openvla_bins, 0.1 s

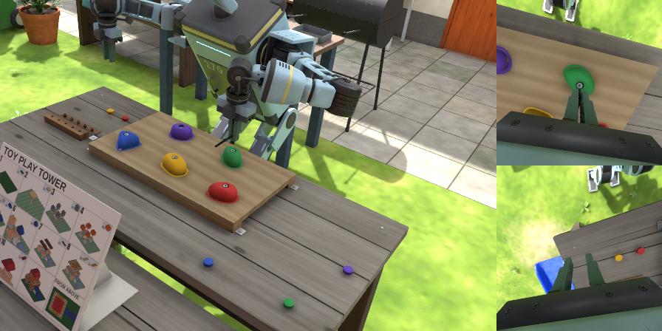R -521 -405 1880, -10 84 54, 75 42 -51, 25. L -44 -90 1529, -10 83 54, 81 39 -45, 5. Base. Camera 1684, 9 -84 -54

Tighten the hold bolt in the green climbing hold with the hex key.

128 128 128 128 128 128 58 128 131 130 128 128 128 0 128 128 128
